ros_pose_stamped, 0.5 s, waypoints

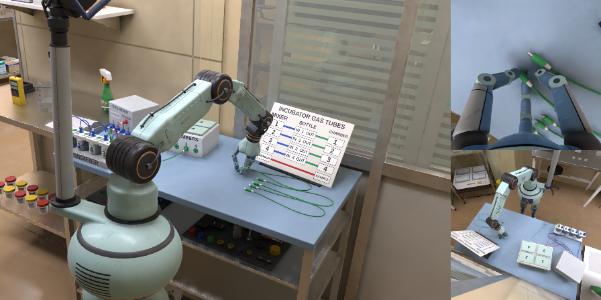R 611 -101 18, 0 26 -97, -3 -97 -26, 15, tips 0 -19 147, 11 6 147, -14 8 148. Base. Camera -1013 -704 897, 84 35 -42, 41 -91 5
pose: {position: {x: 0.6108, y: -0.1009, z: 0.0182}, orientation: {x: -0.991, y: 0.017, z: 0.001, w: 0.131}}
gripper: {position: 0.0154}
thumb: {thumb_x: 0.0000, thumb_y: -0.0191, thumb_z: 0.1467}
index: {index_x: 0.0106, index_y: 0.0060, index_z: 0.1474}
middle: {middle_x: -0.0136, middle_y: 0.0078, middle_z: 0.1475}
base: {forward: 0.0000, left: 0.0000, turn_left: 0.000}

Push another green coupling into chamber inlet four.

pose: {position: {x: 0.6108, y: -0.1008, z: 0.0209}, orientation: {x: -0.991, y: 0.017, z: 0.002, w: 0.129}}
gripper: {position: 0.0000}
thumb: {thumb_x: 0.0000, thumb_y: -0.0107, thumb_z: 0.1435}
index: {index_x: 0.0015, index_y: 0.0013, index_z: 0.1416}
middle: {middle_x: -0.0021, middle_y: 0.0007, middle_z: 0.1416}
